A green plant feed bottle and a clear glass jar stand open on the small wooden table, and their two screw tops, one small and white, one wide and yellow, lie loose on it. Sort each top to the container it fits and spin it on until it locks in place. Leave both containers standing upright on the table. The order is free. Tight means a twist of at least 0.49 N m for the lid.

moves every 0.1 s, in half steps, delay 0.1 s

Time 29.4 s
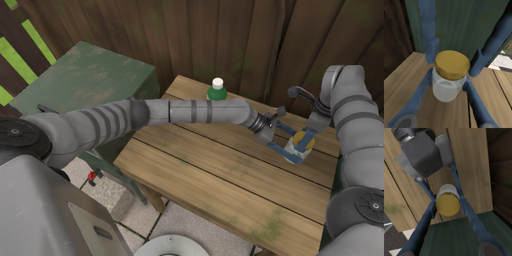C558 R578669344500600500564500577061e553588266 L582684342583543466462500408070e446641355

R503502500500606500500
R501502502502588499500
R501502502502568499500
R503502500502554499500
R503502500502538499500
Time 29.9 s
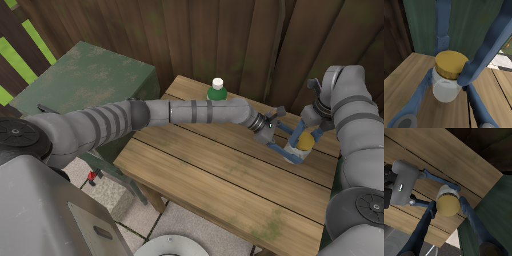C558 R578669344500600500598500522061e553588266 L582684342583543464460500408070e446641354

R500502500500526500500
hold
hold
hold
R501502502500506497523 L501502504500494503540
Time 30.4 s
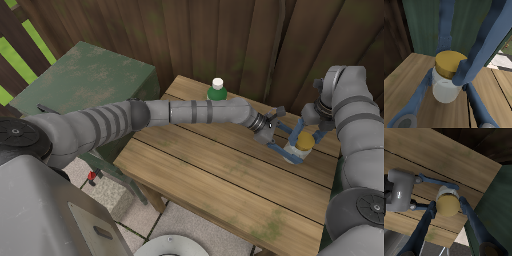C558 R578669344499600500600501509060e553588266 L582684342583542464459501409070e446641354

L501502504500494503540
L501502504500494503540
L501502504500494503540
L500502500500496503540
R500500500 L500500500501498502522
L500500500
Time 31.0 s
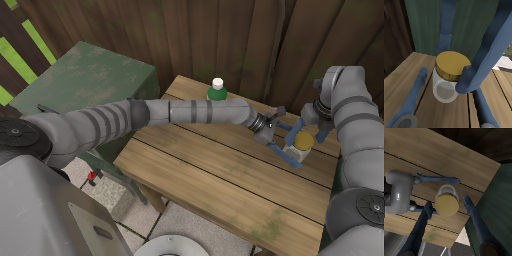C558 R579669344500600500600500507083e553588266 L582684342583543465461500408110e446641355

hold
hold
hold
R500494500 L497498500
R500466500 L487480503
R500434494 L471458507
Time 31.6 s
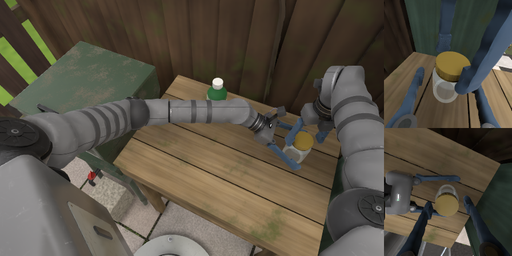C558 R579668344500600500600500507083e553587266 L581683342583544466462500408123e445640355

R501414467 L455430510
R501412435 L443412508
R501424419 L440400505
R501438422 L440398502
R497460444 L449410499
